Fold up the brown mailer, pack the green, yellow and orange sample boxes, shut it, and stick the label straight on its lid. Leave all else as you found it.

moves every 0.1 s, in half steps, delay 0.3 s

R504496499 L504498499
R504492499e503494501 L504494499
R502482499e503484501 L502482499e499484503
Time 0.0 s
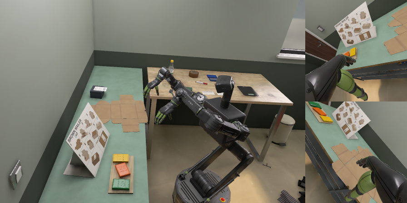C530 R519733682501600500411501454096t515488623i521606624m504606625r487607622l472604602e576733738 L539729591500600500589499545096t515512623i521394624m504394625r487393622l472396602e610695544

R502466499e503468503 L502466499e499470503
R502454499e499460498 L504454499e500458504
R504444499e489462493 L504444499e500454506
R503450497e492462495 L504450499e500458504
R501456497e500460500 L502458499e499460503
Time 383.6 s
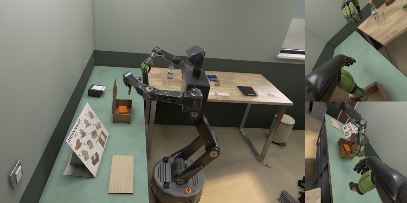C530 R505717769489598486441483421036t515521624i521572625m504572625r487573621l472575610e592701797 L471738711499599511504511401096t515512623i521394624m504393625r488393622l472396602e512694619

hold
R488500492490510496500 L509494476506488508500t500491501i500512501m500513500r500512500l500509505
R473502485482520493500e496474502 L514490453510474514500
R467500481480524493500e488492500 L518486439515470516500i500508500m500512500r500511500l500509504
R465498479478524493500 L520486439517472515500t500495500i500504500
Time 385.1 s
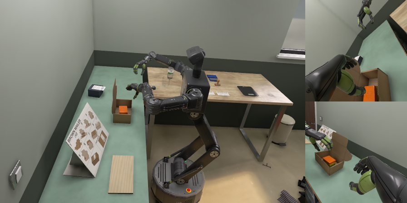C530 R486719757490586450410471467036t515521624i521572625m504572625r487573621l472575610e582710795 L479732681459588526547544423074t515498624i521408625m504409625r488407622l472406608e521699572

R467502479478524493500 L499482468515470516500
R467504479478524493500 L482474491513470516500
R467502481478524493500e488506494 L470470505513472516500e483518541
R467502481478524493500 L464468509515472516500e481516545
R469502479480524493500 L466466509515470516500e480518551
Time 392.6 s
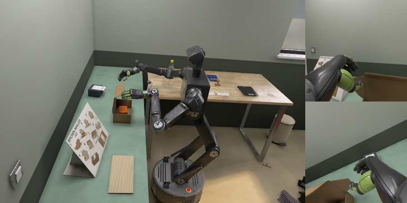C530 R450726733466547419408500538036t515521624i521572625m504572625r487573621l472575610e560724782 L466716641424557533564552557036t515477624i521424626m504428625r487427622l473423609e535732570

R496502488500496500500 L494488442536498487500
R496502490500496500500 L492488442536500485500
R496502490 L492488442534500485500e531484459
R498504490500496500500 L488496450530504487500
R498504490500496500500 L485506460524508489500
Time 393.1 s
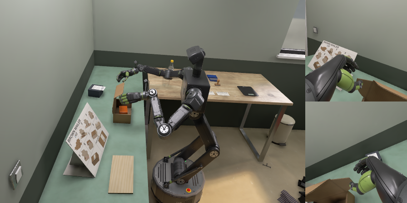C530 R448727731470547417406501535036t515521624i521572625m504572625r487573621l472575610e558725780 L464713627431552550568522570036t515479624i521427626m504427625r487427622l473424609e543731559

R496504490500496500500 L475522479514520494500
R496504490500496500500 L466538499504530498500
R496504492500496500500 L460548507500536500500
R496504492500496500500 L458552511500538500500
R496502490500496500500 L460550511500538500500
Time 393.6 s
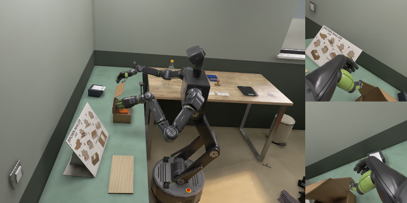C530 R447729728473547416405501531036t515521624i521572625m504572625r487573621l472575610e555726778 L459715618443547568577500564036t515479624i521427626m504427625r487427622l473424609e551729551

R496502490 L462548511500536502500
R498502494500498502500 L474532505498524502500
hold
hold
hold
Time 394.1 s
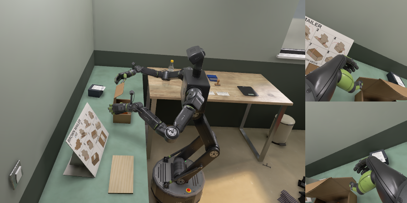C530 R445731726476547415404501528036t515521624i521572625m504572625r487573621l472575610e553727776 L449729621469546583593499536036t515479624i521427626m503427625r487427622l473424609e549727550

L502500502500500500500
hold
R502498500
hold
R504496502
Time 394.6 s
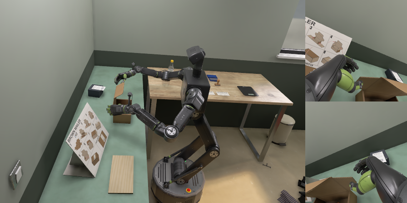C530 R445731726476547415404500528036t515521624i521572625m504572625r487573621l472575610e553727776 L448730621470547583594500534036t515479624i521427626m503427625r487427622l473424609e549727550

L504496500
hold
hold
R497516470 L499518528
R492530442 L494536556e479530537
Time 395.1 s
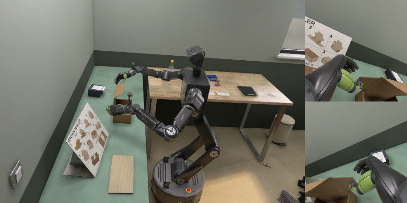C530 R445731726476547415404500528036t515521624i521572625m504572625r487573621l472575610e553727776 L448729621470547583594500534036t515479624i521427626m503427625r487427622l473424609e549726550

R490532438 L490538560500498500500e475532541
R488522454500500500500 L489524544
R495512474 L495512524
hold
hold
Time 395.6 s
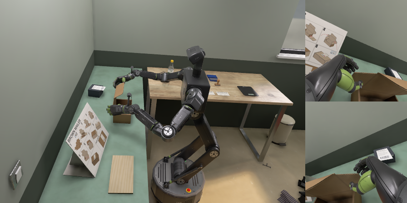C530 R443737715476547415404500527036t515521624i521572625m504572625r487573621l472575610e550731771 L446737633470547583594500534036t515479624i521427626m503427625r487427622l473424609e545733558

hold
hold
hold
L500498502
hold
hold
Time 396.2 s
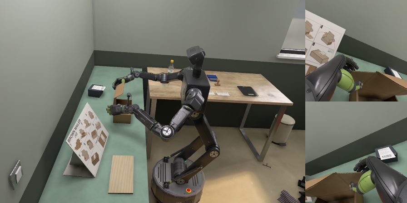C530 R443738714476547415404500528036t515521624i521572625m504572625r487573621l472575610e549732770 L446737633469547583594500535036t515479624i521427626m503427625r487427622l473424609e545733559

L502498500
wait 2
Rt500504500i500496500m500495500r500496500l500496500 Lt500496500i500506500m501505500r500505500l500505500
hold
Rt500504500i500496500m500495500r500496500 Lt500496500i500506500r500505500l500505500
Rt500503500i500496500m500495500r500496500l500495500 Lt500496500i500506500m500505500r500505500l500505500
Rt500503500i500496500m500495500r500496500l500495500 Lt500496500i500506500r500505500l500505500
